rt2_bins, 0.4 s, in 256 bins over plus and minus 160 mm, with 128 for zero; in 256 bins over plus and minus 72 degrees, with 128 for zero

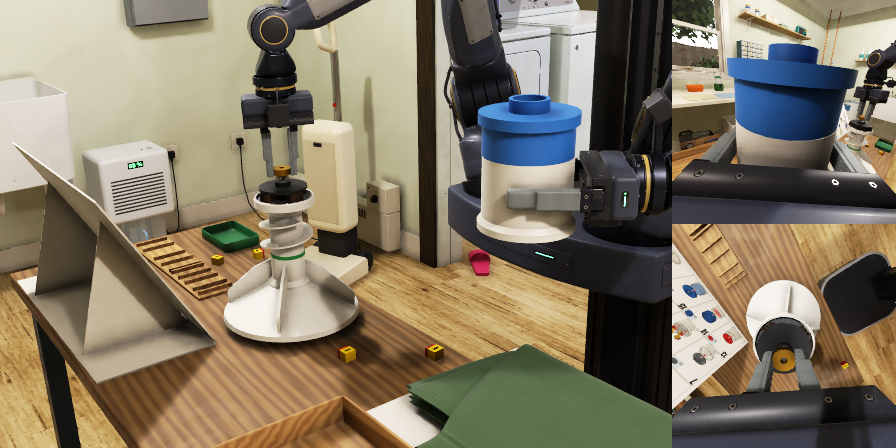R 486 -227 1012, 0 0 -100, -90 44 0, 27. L 461 269 1091, 73 -68 0, -68 -73 0, 98. Base. Camera 1086 877 1356, -50 -80 -34, -83 55 -5

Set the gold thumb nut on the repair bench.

0 129 128 128 128 127 212 255 128 128 128 128 128 128 51 128 128 128
